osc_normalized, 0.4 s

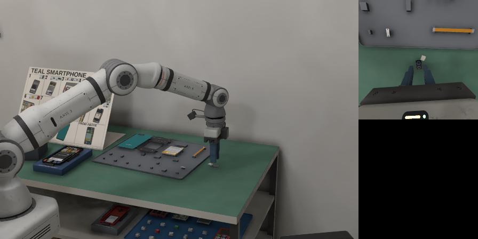R 650 -410 836, 0 0 -100, 100 7 0, 25. Base. Camera -952 -996 1539, 87 39 -31, 41 -91 -1

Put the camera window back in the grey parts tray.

[0.014, -0.009, -0.082, 0.000, 0.000, 0.000, 0.55, 0.000, 0.000, 0.000]
